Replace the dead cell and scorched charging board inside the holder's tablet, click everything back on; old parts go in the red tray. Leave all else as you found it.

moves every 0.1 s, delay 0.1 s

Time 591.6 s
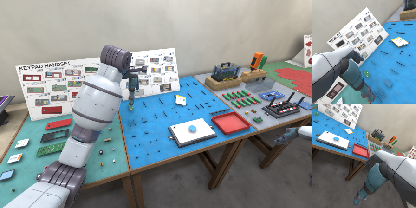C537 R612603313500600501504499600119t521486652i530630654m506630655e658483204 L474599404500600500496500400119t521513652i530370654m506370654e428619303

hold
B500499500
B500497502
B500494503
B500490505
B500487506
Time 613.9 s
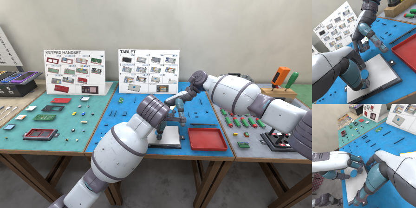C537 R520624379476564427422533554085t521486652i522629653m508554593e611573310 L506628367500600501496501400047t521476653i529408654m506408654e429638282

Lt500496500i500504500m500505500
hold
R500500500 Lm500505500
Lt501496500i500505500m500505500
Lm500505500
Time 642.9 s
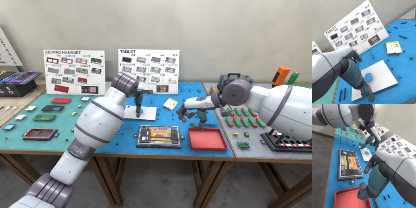C537 R539618370485599502420486558023t523522636i526576635m508554593e650566275 L480621409502599512497512401085t521514652i522371653m508446593e418625294

Ri500495500
Ri500495500
Ri500495500
Ri501495500
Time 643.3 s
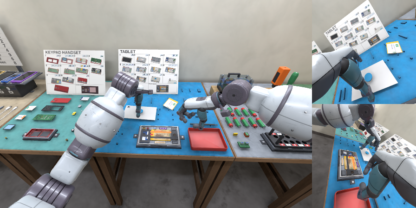C537 R539618370485599502420486558020t523522636i527570636m508554593e650566275 L480621409502599512497512401085t521514652i522371653m508446593e418625294

Rt501509496i501493496m500500498
Rt502520493i503486491m500499496
Rt501502498i500499501m500500501
Rt500499500m500500502
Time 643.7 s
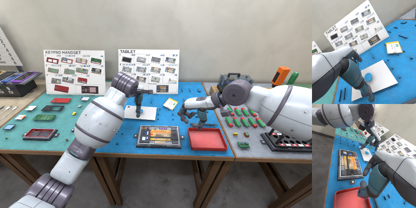C537 R539618370485599502420486558002t525534632i529559630m508554590e650566275 L480621409502599512497512401085t521514652i522371653m508446593e418625294

Rt499497502i498507505
Rt499503500
Rt500505500i500501500
Rt500505500
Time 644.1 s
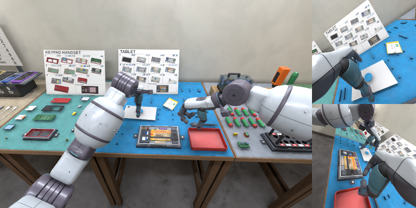C537 R539618370485599502420486558007t524532633i528565635m508554593e650566275 L480621409502599512497512401085t521514652i522371653m508446593e418625294

Rt500505500
Rt500505500
Rt500506500
R499500500t500507500 L500500499t500496501i499501500
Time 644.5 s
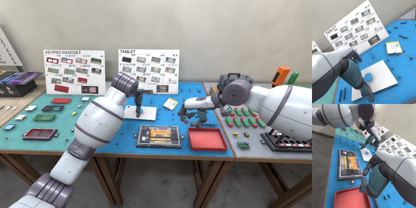C537 R539618370485599502420486558001t524538633i528565635m508554593e650566275 L480621409502599512497512401085t521514652i522371653m508446593e418625294

R487504499501500500500t500507500e496500506 L503502486t500492501i499504501
R472509497501501500500t500506500e490503513 L506505471499500501500t500489502i499507502
R459514495501501500500t500505500e483509519 L508508458498500501500t500488501i500509501
R452516495501501500500t500505500e478513522 L508508450497500501500t500491501i500511501
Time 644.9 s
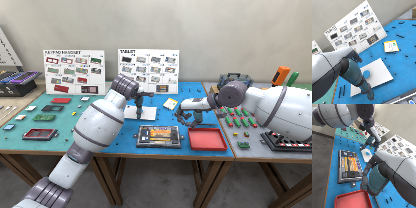C537 R534620369485599503420486558000t524545633i528565635m508554593e648566278 L481622403502599511497512401077t521508653i521374654m508446593e417628291

R454516496501502500500t500505500e478514521 L510508446497501501500i500511500
R460514497t501506497i501494497m500500498e479513519 L510508446497501501500i500510500
R472513497501501501500t501504497i501495497m500499496e485511512 L510509448496500501500t500500498i500511500
R484512498t500501499i500497499 L510509451t500496499i501511494
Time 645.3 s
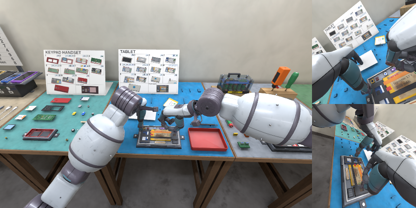C537 R513627367485599504421486560000t524549633i528565636m509554592e637573288 L485626378501600508496508400059t522498654i521390655m508446593e414636278

R494513499t500501499m500500496 L508511464497500501500t500492500i502511489
R499514500501500500500t500501499i500499499m500500496 L504514478t500491499i502510484
R500513501 L502512491t500493494i502509486
R500511500m500501497 Lt502495487i502509491
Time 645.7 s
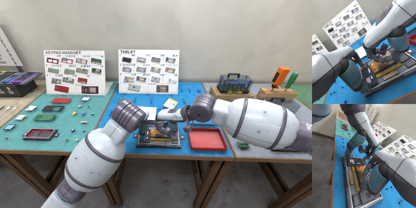C537 R510632368484599505422484560000t524548633i528565636m509554588e636575289 L487629366500600506496506400040t521485653i523404644m508446593e413640273

R500510500m500501499 L501508500t504494482i502509496
R500510501 Lt504492485i501509499
R500512500 Lt501497499i501510500
R500516500t501503499i501496498m500500499 Lt499501505i500501500
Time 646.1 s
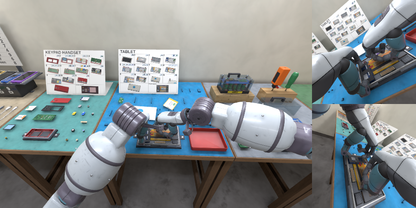C537 R510635368484599505422484560000t524549632i528565635m509555585e636577289 L488631364500600505496505400027t523479637i525415635m508446593e413641272

R500517500t501504499m500500497 Lt500497498i500501499m500500498
Ri501495498m500500496 Lt501497494i500502500m501500500
Rm500500496 Lt501494493i500505500m500500501
Rm500501497 Lt501494498m500500501
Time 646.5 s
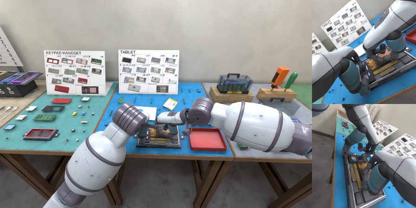C537 R511635368485599505421485560000t524550631i528565634m509555582e635577290 L488631365500600505496505400021t524475635i526420635m509446592e413641273

Rm500501497 Lt500491499i500503500
Lt500489500i500502500
Li500501500
Lt500500499i500503499m500500499
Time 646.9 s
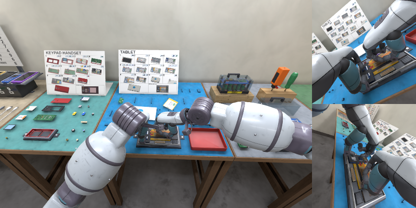C537 R511635368485599505421486560000t524550631i528565634m509556579e635577290 L488631365500600505496505400009t524465633i526424635m508446593e413641273

Lt500503500i500501500m500500499
Lt500500499m500500501
Lt500497500m500500501
Lt500496500
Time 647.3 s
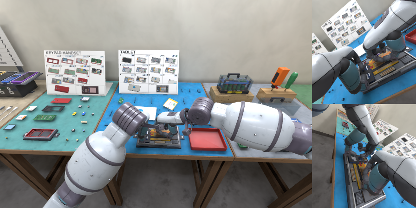C537 R511635368485599505421486560000t524550631i528565634m509556579e635577290 L488631365500600505496505400009t524465633i527425635m509446592e413641273

Lt500499500
Lt500498499i500502499m500500499
Lt500499500i500499500
Li500500501
Lt500498500i500501500m500500499
Lt501496499i501504498m500500496
Lt500498501i500499500m500500501
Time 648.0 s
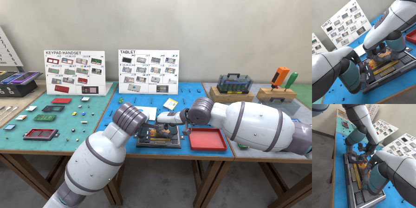C537 R511635368485599505421486560000t524550631i528564634m509556579e635577290 L488631365500600505496505400004t524460633i527426635m509446592e413641273

hold
hold
hold
hold
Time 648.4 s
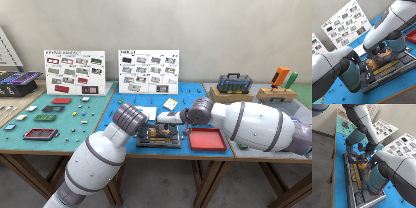C537 R511635368485599505421486560000t524550631i528564634m509556579e635577290 L488631365500600505496505400003t524459634i527424635m509446593e413641273

L499503504
hold
hold
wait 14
L500506503
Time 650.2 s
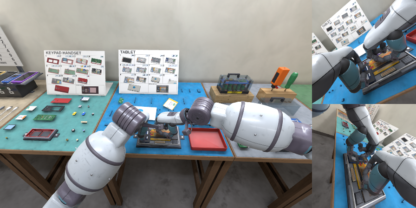C537 R511635368485599505421486560000t524550631i528564634m509556579e635577290 L487631365500600505496505400003t524459634i527424636m509446593e413641273

L500510503
L500511503
L500508502
L500505502
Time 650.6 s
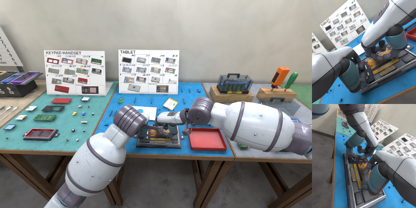C537 R511635368485599505421486560000t524550631i528564634m509556579e635577290 L487634366500600505496505400003t524459634i527424636m509446593e413641271

hold
Lt500499500i500502500
Lt500496500i500505500
hold
Lt500496500i501505500
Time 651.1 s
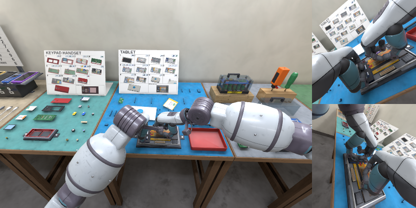C537 R511635368485599505421486560000t524550631i528564634m509556579e635577290 L487634366500600505496505400001t524457633i527426635m509446593e413641271

Lt500501500i500501500
Lt500499499i500502499m500500499
Lt500498498i500503498m500501496
L500501502
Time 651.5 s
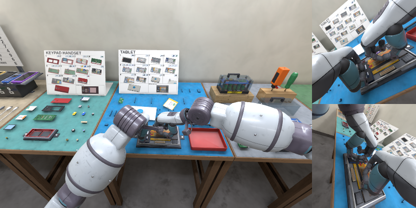C537 R511635368485599505421486560000t524550631i528564634m509556579e635577290 L487634366500600505496505400000t524456633i527429636m509446593e413641271

L500499502t501497499m500500496
L500497502m500500496
L500496502i501503499m500500496e497497504
L500496502m500500496
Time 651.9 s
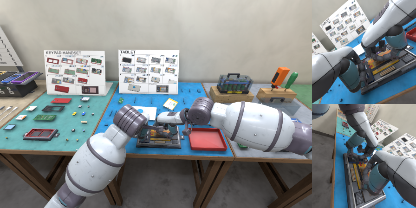C537 R511635368485599505421486560000t524550631i528564634m509556579e635577290 L487633366500600505496505400000t524455633i527430635m509446587e413641272

L500497502
L500497502t500497499m500500496
L500497502
hold
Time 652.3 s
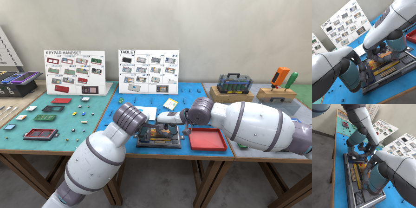C537 R511635368485599505421486560000t524550631i528564634m509556579e635577290 L488631366500600505496505400000t524456633i528430635m509446584e413640273

Lt501497499i500503499m500499499
hold
hold
hold
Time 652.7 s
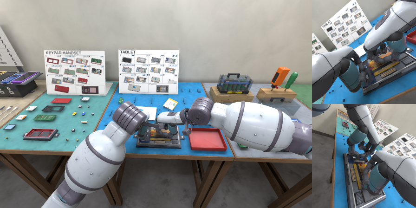C537 R511635368485599505421486560000t524550631i528564634m509556579e635577290 L488631366500600505496505400000t524455633i527430636m509445581e413640274

hold
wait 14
L499497513
L498493525
L497495539
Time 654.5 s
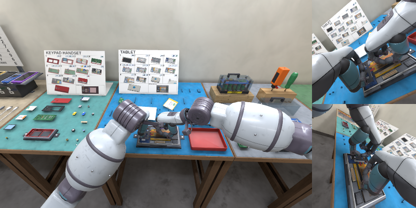C537 R511635368485599505421486560000t524550631i528564634m509556579e635577290 L487629369500600505496505400000t524455633i527430636m509445581e413639275

L497501548500499500500
L497502554500498500500
L496502555500498500500
L496502556e510482527
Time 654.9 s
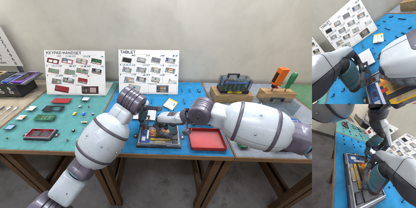C537 R511635368485599505421486560000t524550631i528564634m509556579e635577290 L486628391499600504498504400000t524455633i527430636m509445581e420632288

L496502556501499500500e510480526
L496502555501498500500e512480526
L497502555e514479525
L496503555501498500500e515478525
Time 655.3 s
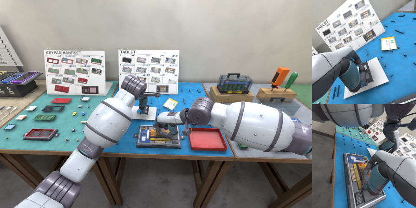C537 R511635368485599505421486560000t524550631i528564634m509556579e635577290 L485628411499600504500504400000t524455633i527430636m509445581e424625297

L496502555
L496503553501499500500
L497504548501499500500
L498509535
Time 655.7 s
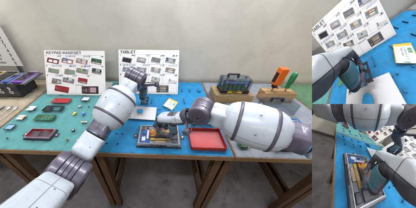C537 R511635368486599505421486560000t524550631i528564634m509556579e635577290 L483628432499600503502503400000t524455633i527430636m509445581e431614308

L498516522502499500500
L499521511
L500523504
L500520502
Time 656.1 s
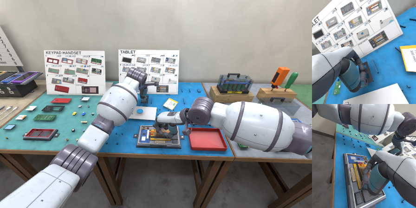C537 R511635368485599505421486560000t524550631i528564634m509556579e635577290 L483634440499600504503504400000t524455633i527430636m509445581e436610312

L499515502
L499508502t501500499i500499499m500500502
Lt500507501i499492499m500500507
L500503502t500512501i498487500m500500508
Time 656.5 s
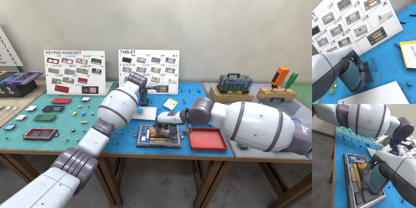C537 R511635368485599505421486560000t524550631i528564634m509556579e635577290 L483638440499600505503505400000t524456633i527428635m509445583e436612310

Lt500512502i498488500m500500508
Lt500510501m500500506
Lt500507500i499495500
Lt500505500i500498500
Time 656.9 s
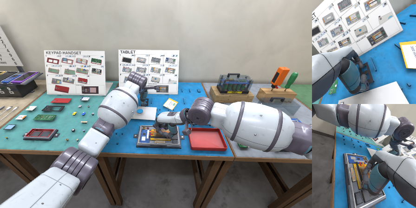C537 R511635368485599505421486560000t524550631i528564634m509556579e635577290 L483638440499600505503505400015t524467633i526417635m509446592e436612311

Lt500504500
Lt500501500i500501500
Lt500497500i500503500m500500496
hold
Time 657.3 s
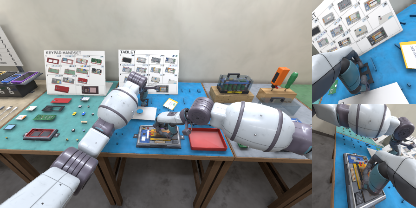C537 R511635368485599505421486560000t524550631i528564634m509556579e635577290 L483638440499600505503505400017t524469632i526416635m509446593e436612311

Lt500497500
Lt500497500i500502500m500500496
Lt500498500i500501500m500500496
Lm500500496
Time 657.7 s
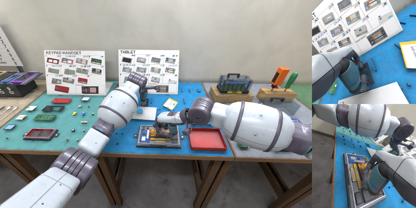C537 R511635368485599505421486560000t524550631i528564634m509556579e635577290 L483638440499600505503505400012t524465633i526419634m509445587e436612311

Li500499500m500500497
Lt500501500m500500499
Lt500503501i500497501m500500508
Li499496502m500499508
Lt500503501m500500507
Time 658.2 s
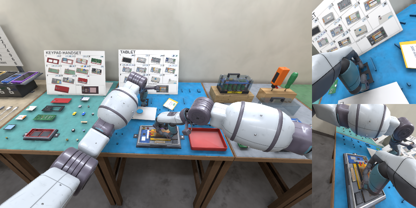C537 R511635368485599505421486560000t524550631i528564634m509556579e635577290 L483638440499600505503505400013t524465633i526418634m509446590e436612311

Lt500503501i499496502
Li499497501
Li499497501
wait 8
Li500499501
hold
hold
hold
hold
hold
hold
Li499500501
hold
hold
hold
hold
hold
Lt499500500
Li500499500
hold
hold
hold
Li500500501
hold
hold
hold
Lt501500500
hold
hold
hold
hold
hold
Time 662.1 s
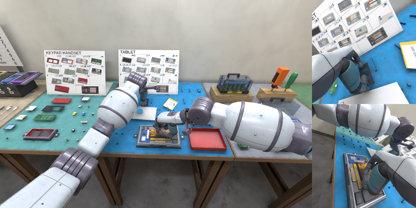C537 R511635368485599505421486560000t524550631i528564634m509556579e635577290 L483638440499600505503506400016t524467633i526416635m509446593e436612311

hold
Lt500499500
hold
R500510501 L500497501
R500498501 L500483501
R500491500500503501500 L499475496499504500500t500497500i501504500
R501489500500509501500e504497497 L499479484500510500500t500496500i501506499
R503492499500514501500t501504499 L498489473500515500500i501506499e474509488
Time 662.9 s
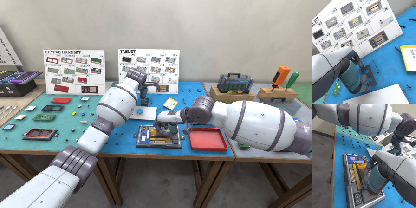C537 R510633367485599504423486563000t524549632i528564635m509556579e636576288 L483630438499600505499505400013t524465633i526418636m509446593e432611309

R503496499499516501500 L497496469500518500500i501506500
R503500499499517500500 L497500468499519499500t500498500
R504502500498517500500 L498503468498519499500i500503500
R504501500498517500500 L497502468499519499500t500498500
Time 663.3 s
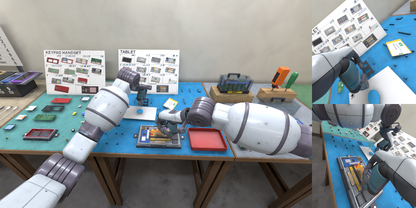C537 R512631367485599506438486577000t524550632i528564635m509556579e636579287 L482628427500600506477506403007t524462633i527424636m509446593e423615305

R504500500499517500500t501503499i500497498m500501499 L497500467499520499500t500497500
R503500499499516499500t501500500i500499500m500500501 L497501467499520499500t500500499i500501500
R502500499499514499500m500499503 L497501467499519499500t500498499i501503499m500500498
R501502500499511499500m500499505e495504503 L498502467498519499500t500498500i500501500m500500501
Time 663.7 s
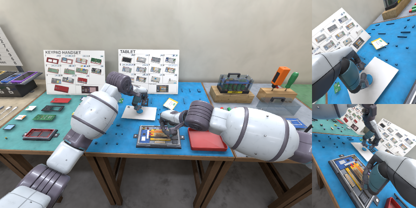C537 R514631367486599507461488591000t524549633i528565635m509556579e634584286 L481629411502600506447506415004t525460633i527426635m509446593e411620296

R501504500500508500500m500499505 L497501468498520500500t500498500i500501499m499500500
R501505500500504500500t500501499i500499499 L497500468499520500500i499499501m500500501
R501508499 L498500467499519499500
R500509500m500500501 L498501467499519499500
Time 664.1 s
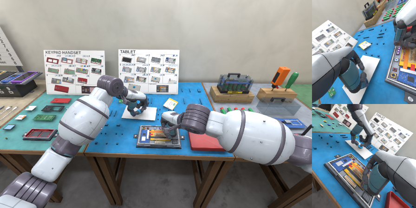C537 R514633367487599507470489595000t524548633i528565636m509555584e634586286 L480629399502600505428505431001t525458633i527427635m508446593e404621292

R500513500 L498501468499520499500i500499500
R500515500m500500501 L499501468498520499500
R500518500t501501500i501498499 L503501469498519499500
R500520500t501503500i501496498m500500499 L511502471498519499500
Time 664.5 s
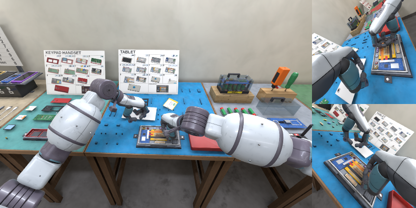C537 R514635368487599508470489595000t524549631i528565635m509555585e633587286 L479629386504600504412505453002t525458633i527426636m509446593e398621288

Rt501504501i501495499m500500497 L520503473498519499500
R500519501m500500496 L525503475498519499500
Rm500500496 L527502477499518499500
Rm500501497 L523505482499514499500
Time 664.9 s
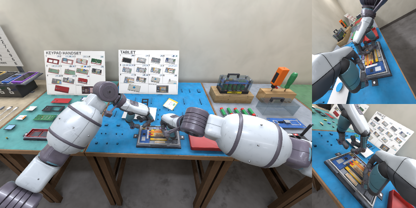C537 R514636368487599508470489595000t524550629i529565634m509555582e633588287 L487629372506600502402506482002t525458633i527426636m509446593e399622288

L514512491499509499500
L506514497
hold
hold
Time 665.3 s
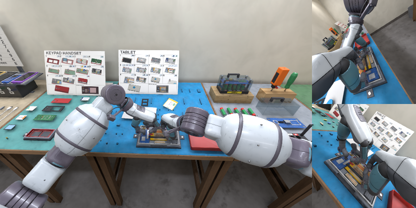C537 R514636368487599508470489595000t524550630i529565634m509556580e633588287 L492632367506600501400507493002t525458633i527425636m509446593e400624288

hold
R500520501
L500502503499501500500
hold
hold
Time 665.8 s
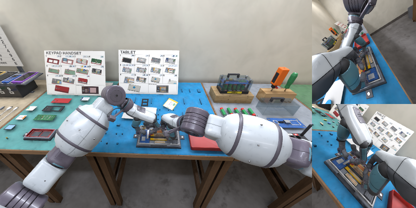C537 R514636368487599508470488595000t524550630i529565634m509556580e633588287 L492632367507600500400507494002t525458633i527425636m509446593e401624288

hold
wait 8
L500507502
L500511501
L500511501
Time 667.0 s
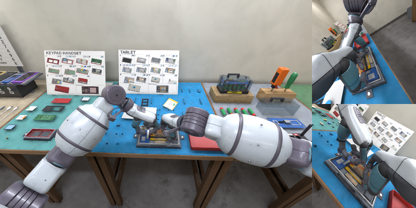C537 R514636368487599508470489595000t524550630i529565634m509556580e633588287 L492633367507600500400507494002t525458633i527425636m509446593e401624288

L500509502
hold
hold
Lt500499501i500501501
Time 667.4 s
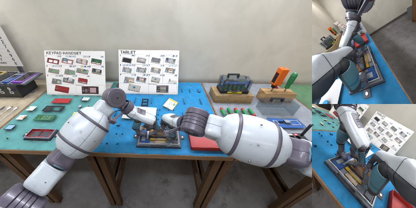C537 R514636368487599508470489595000t524550630i529565634m509556580e633588287 L492635367507600500400507494002t525458633i527426635m509446593e401625287

Lt499496501i500504501
hold
Lt500495500i501505500
L499505503t500496499i500505500
Lt500496499i500505500
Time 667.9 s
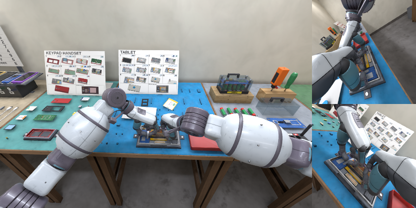C537 R514636368487599508470488595000t524550630i529565634m509556580e633588287 L492635367507600500400507494000t524454634i527430635m509446593e401625287

Lt500497500i500501501
Lt500499499i500501500
Lt501497498i501502499m500500497
Lm500501496
Li501504499
L499503502m500500496
